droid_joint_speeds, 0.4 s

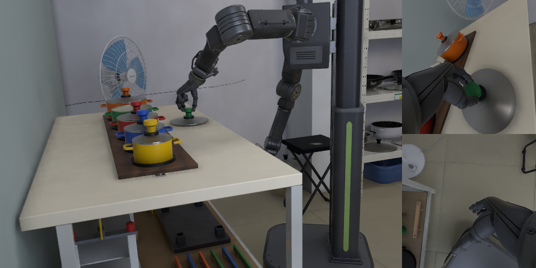R joints 7 22 -59 24 135 -12 25, 275 -276 442, 27 72 -63, 10 -68 -73, 81, tips 13 -10 103, 18 89 104, 3 90 105, -11 90 102, -24 88 86. L joints 98 59 -121 123 43 -49 70, 482 197 906, -1 1 -100, -97 26 1, 28, tips 13 -19 104, 20 -60 105, 4 -59 105, -8 -34 49, -18 -33 44. Torso joints 729. Base. Camera 54 1670 1177, 25 -94 -24, -97 -24 -6

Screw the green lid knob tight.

[0.00, 0.03, -0.06, 0.06, -0.01, 0.03, 0.07, 0.00, 0.000, 0.000, 0.000, 0.000, 0.000, 0.000, 0.000, 0.000, 0.000, 0.000, 0.000, 0.000, 0.000, 0.000, 0.000, -0.01, -0.01, 0.02, -0.47, 2.11, 0.46, -3.16, 0.84, 0.001, -0.012, -0.006, -0.002, 0.003, -0.001, 0.002, 0.005, -0.003, 0.000, -0.003, -0.004, -0.001, -0.002, -0.003, -0.002, 0.000, 0.000, 0.000]
